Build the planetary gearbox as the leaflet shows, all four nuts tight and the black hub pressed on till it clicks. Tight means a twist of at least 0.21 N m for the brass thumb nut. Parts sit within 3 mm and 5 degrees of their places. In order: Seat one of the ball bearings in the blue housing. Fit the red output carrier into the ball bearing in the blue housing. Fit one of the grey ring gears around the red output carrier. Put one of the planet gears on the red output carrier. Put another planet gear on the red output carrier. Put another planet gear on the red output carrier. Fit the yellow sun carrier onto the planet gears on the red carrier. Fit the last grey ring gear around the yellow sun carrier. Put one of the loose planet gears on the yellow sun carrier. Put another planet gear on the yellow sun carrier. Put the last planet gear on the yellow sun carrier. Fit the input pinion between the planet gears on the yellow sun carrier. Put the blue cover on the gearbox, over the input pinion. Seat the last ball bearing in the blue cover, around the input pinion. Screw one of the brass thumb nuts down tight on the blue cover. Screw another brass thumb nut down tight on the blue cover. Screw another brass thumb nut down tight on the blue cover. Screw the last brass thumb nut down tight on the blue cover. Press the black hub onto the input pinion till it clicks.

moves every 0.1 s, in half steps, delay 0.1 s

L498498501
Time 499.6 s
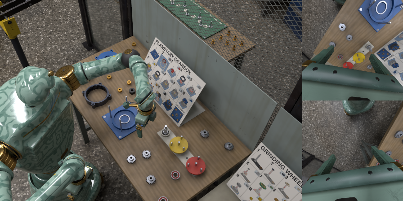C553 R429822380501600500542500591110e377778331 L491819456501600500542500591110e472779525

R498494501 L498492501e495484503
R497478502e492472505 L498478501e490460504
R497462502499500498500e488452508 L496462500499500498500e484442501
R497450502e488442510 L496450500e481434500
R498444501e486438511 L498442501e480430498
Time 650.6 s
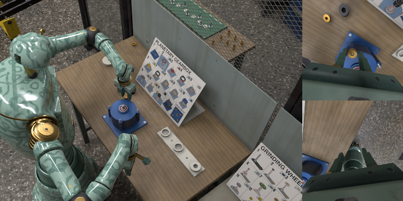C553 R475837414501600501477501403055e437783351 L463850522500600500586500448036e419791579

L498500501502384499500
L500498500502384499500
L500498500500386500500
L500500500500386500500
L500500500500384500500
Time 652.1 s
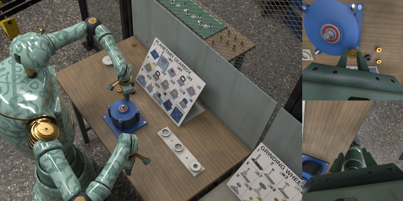C553 R475837414501600501477501403055e437783351 L463850522500600501462500592027e422774578

L499500498500614500500
L499500498498618501500
L499500498498618501500e493534507
L499500498498618501500
L499500498498616501500
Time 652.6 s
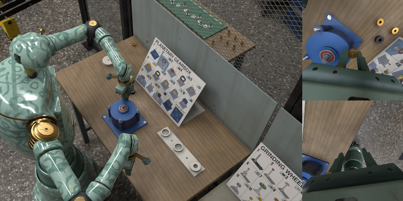C553 R475837414501600501477501403055e436783351 L463850522501600501559499581027e420781579

L499500498498618501500
L499500498498618501500
L498500497499616503500
L498500497499616503500
L498500497499616503500
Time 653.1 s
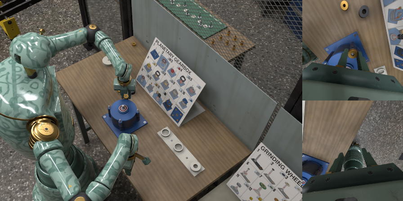C553 R475837414501600501477501403055e437784351 L463850522501600501599499483027e419788580

L498500497498618501500
L498500497498616501500
L498500497499616503500
L498500497499616503500e496532493
L498500497498618501500
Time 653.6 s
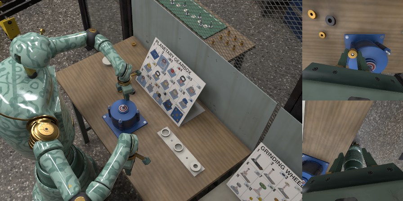C553 R475837414501600501477501403055e437784351 L463850522500600500528500404027e418795579

L498500497498618501500
L498500497498616501500
L498500497498616501500
L498500497498618501500
L498500497498612501500
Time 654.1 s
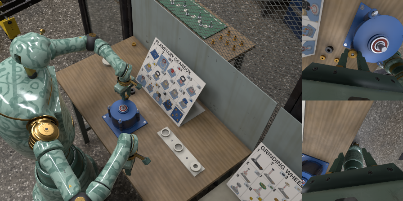C553 R475837414501600501477501403055e437784351 L463850522501600501427501432027e416802577

L498500497498568501500
L497500499500524500500
hold
L497500499500504500500
hold
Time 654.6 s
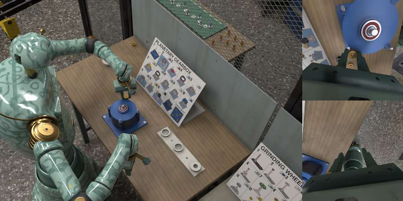C553 R475837414501600501477501403055e437784351 L463850522501600500403501478026e416805576

L497500499500504500514
L497500499500504500510
L500498500
L500488500
L500478500
